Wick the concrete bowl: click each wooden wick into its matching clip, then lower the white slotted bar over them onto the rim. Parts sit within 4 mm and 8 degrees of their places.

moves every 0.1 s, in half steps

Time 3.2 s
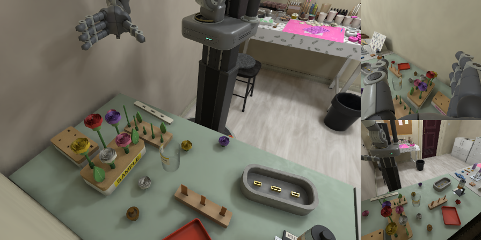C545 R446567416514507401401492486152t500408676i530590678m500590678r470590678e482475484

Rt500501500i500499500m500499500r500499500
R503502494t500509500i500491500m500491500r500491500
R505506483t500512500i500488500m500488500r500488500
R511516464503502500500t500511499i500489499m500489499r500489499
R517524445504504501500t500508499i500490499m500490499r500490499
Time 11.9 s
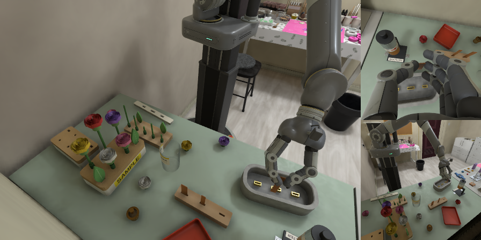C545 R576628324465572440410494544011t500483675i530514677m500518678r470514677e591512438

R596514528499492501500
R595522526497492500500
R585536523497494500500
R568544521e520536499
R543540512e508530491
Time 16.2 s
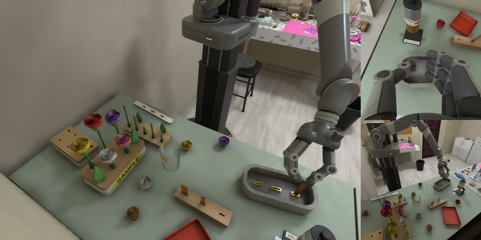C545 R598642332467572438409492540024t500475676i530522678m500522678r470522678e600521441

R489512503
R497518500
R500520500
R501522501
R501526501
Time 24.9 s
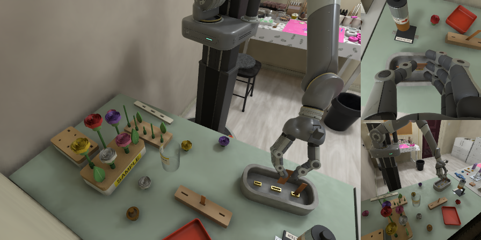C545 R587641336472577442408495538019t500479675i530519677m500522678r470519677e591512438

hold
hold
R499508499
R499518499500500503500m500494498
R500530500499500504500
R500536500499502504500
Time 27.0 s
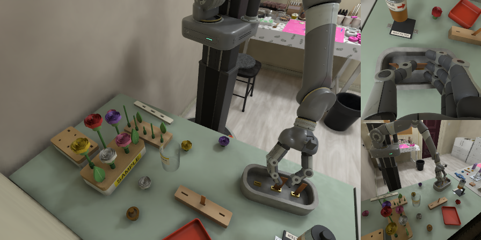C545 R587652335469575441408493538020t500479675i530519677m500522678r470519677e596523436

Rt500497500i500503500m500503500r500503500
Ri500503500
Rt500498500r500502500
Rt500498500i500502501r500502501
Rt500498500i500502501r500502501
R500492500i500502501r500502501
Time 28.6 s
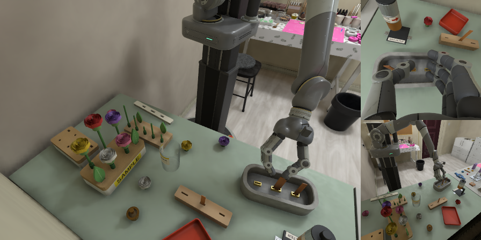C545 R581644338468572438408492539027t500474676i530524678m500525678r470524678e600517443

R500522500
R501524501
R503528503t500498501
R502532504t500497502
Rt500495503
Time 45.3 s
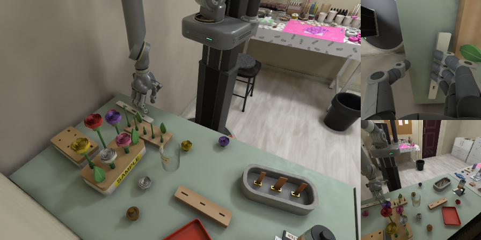C545 R458661445500600500440500420050t500462676i530535678m500535678r470535678e465496468

R423500517
R423502498
R443504486
R464504483
R484502488
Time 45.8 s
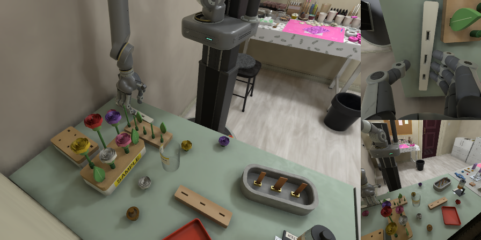C545 R442662444500600500440500420050t500462676i530535678m500535678r470535678e455502482

hold
hold
hold
R501502493t500503500i500498500m500498500r500499500
R501506484t500506498i500497499m500497499r500497499
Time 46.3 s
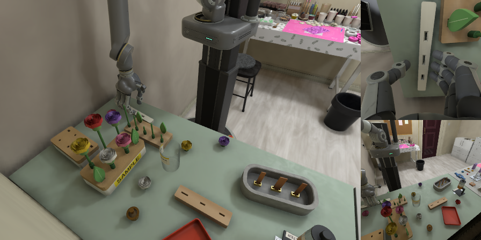C545 R442662442500600500440500420048t500463676i530535678m500535678r470535678e455503481

R502516483t500502500i500498500m500498500r500499500
R502528486t500505499i500497500m500497500r500497500e491524483
R501528493t500499500i500501500m500501500r500501500
R500520500t500503500i500498500m500498500r500498500
Rt500501501i500497500m500498500r500497500
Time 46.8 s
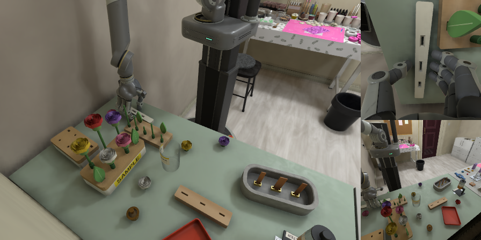C545 R442668440500600500440500420042t500467675i530532678m500532678r470533678e453508477

R500502500t500502500i500498500m500498500r500499500
Rt500506499i500496500m500496500r500497500
Rt500501500i500499500m500499500r500500501
Rt500504500i500498500m500498500r500498500
Rt500505501i500493500m500493500r500494500
Rt500503500i500497500m500497500r500496500
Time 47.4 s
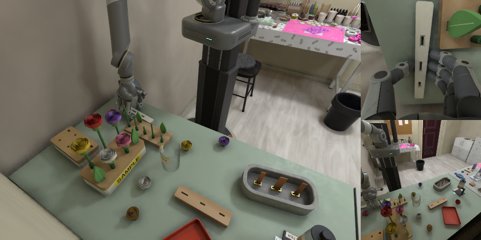C545 R442668440500600500440500420032t500472675i530527678m500528678r470529678e453508477

Rt500503499i500498499m500498499
Rt500507498i500496499m500497499r500496499
Rt500509498i500495499m500495499r500495499
Rt500508498
Ri500495499m500495499r500495499
Rt500508498m500495499
hold
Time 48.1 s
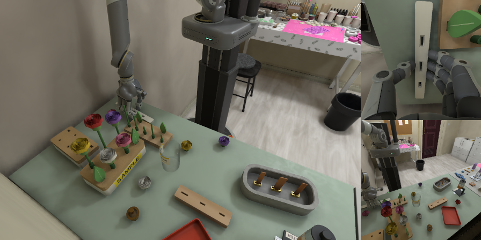C545 R442668440500600500440500420025t500476675i530524678m500524678r470525678e453508477

R500498500
R500486500
R501472501
R509452508
R521434516
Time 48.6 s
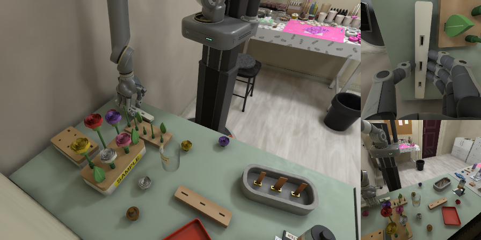C545 R443662441500600500440500420025t500475676i530524678m500524678r470525678e455503480

R539420511
R554418503500498500500
R570432482500496500500e549442509
R580448465501496499500
R585464450501494499500
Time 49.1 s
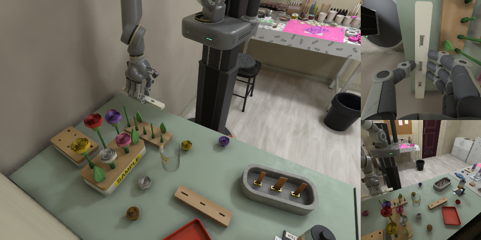C545 R459643438499600499442499418025t500475676i530524678m500524678r470525678e469486483

R586476440501494499500
R586484438501496499500
R583486435501496499500
R583488435499494499500
R582490434499494499500e526502456
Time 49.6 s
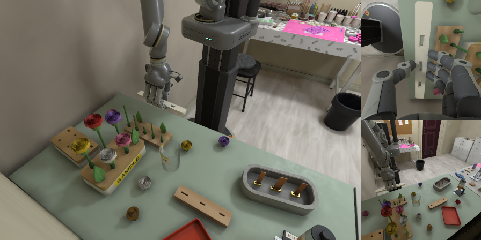C545 R483638421500600500446500416025t500475676i530524678m500524678r470524678e480482469

R582490434500494500500e522508455
R580490432499492499500e526508453
R580490432499492499500e530510452
R580490432500494500500e529514450
R580492432499494499500
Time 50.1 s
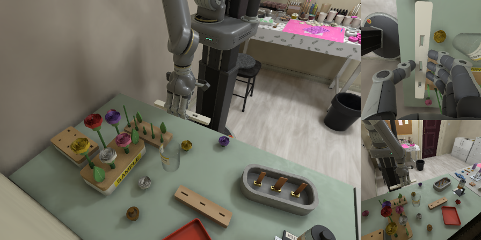C545 R506635402500600500452500412025t500475676i530524678m500524678r470524678e488485455

R581492431499494499500
R580490432500494500500
R580490432500494500500
R580490432499494499500
R580492432499494499500e532528453
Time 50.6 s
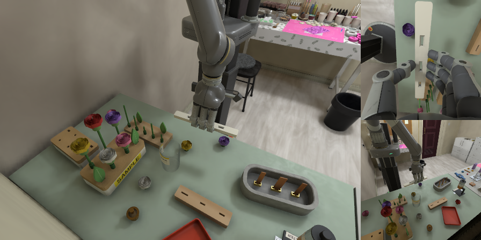C545 R528633383500600500457500410025t500475676i530524678m500524678r470524678e497490441

R580492432499494499500e534532453
R580492432497494500500e540532453
R580492432497494500500
R583492432499494499500
R582494434500494500500
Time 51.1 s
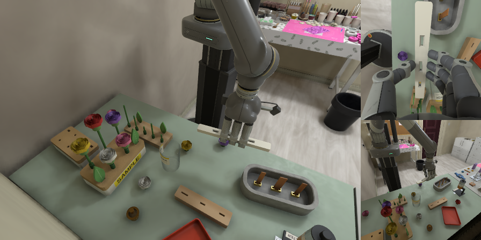C545 R551631364500600500462500407025t500475676i530524678m500524678r470524678e509499428

R580496432500494500500
R580498432
R582500434497496500500e557552460
R582506434497496500500
R579514434
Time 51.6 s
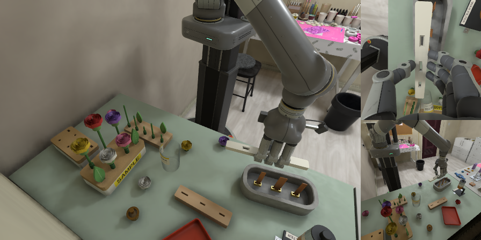C545 R574631345500600500466500406025t500475676i530524678m500524678r470524678e526514416

R572528441
R560540452
R537540471
R514532488
R500516497
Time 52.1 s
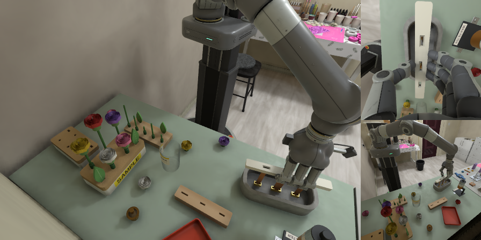C545 R587641334500600500466500406025t500475676i530524678m500524678r470524678e540530410

hold
hold
hold
R499506499
R497514500
